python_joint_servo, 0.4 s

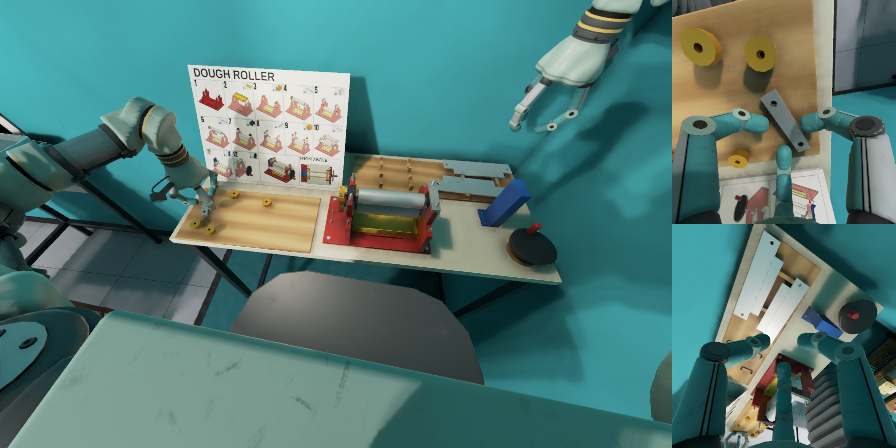R joints 117 29 -122 52 -96 111 -23, 622 -315 231, 0 0 -100, -100 -6 0, 36, tips 0 -26 147, 23 13 146, -23 13 147. L joints 69 72 -72 101 -132 108 107, 437 448 20, 0 0 -100, -39 92 0, 37, tips 0 27 133, 23 -13 132, -23 -13 132. Torso joints 306. Base. Camera 97 14 510, 56 10 -83, 18 -98 0
right.servo_j([2.047, 0.502, -2.134, 0.901, -1.681, 1.935, -0.398])
right.gripper.move(0.036)
right.move_thumb(0.000, -0.026, 0.147)
right.move_index(0.023, 0.013, 0.146)
right.move_middle(-0.023, 0.013, 0.147)
left.servo_j([1.197, 1.249, -1.256, 1.772, -2.301, 1.889, 1.874])
left.gripper.move(0.037)
left.move_thumb(0.000, 0.027, 0.133)
left.move_index(0.023, -0.013, 0.132)
left.move_middle(-0.023, -0.013, 0.132)
torso.move(0.306)
base.move(0.000, 0.000, 0.000)

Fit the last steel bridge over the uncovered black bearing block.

right.gripper.move(0.037)
right.move_thumb(0.000, -0.026, 0.146)
right.move_index(0.023, 0.013, 0.147)
left.servo_j([1.168, 1.245, -1.255, 1.766, -2.300, 1.853, 1.890])
left.gripper.move(0.038)
left.move_thumb(0.000, 0.028, 0.133)
left.move_index(0.023, -0.014, 0.132)
